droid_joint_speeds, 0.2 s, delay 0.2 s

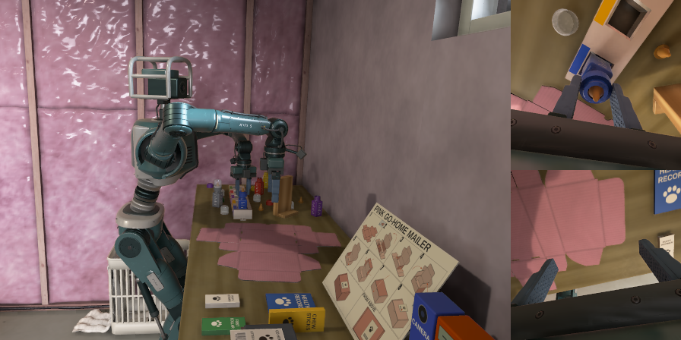R joints -27 122 26 95 118 -83 17, 434 -416 1081, 0 0 -100, 0 -100 0, 110. L joints 100 42 -107 123 -89 78 -171, 360 137 934, 0 0 -100, 94 33 0, 39. Torso joints 394. Base. Camera 283 -1680 1424, 7 98 -21, 100 -6 4

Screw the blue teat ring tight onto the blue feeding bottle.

[-0.01, 0.00, 0.00, 0.00, 0.00, 0.01, 0.00, 0.00, 0.01, -0.01, -0.02, -0.02, 0.01, -0.01, 1.90, 0.51, 0.005, 0.000, 0.000, 0.00]
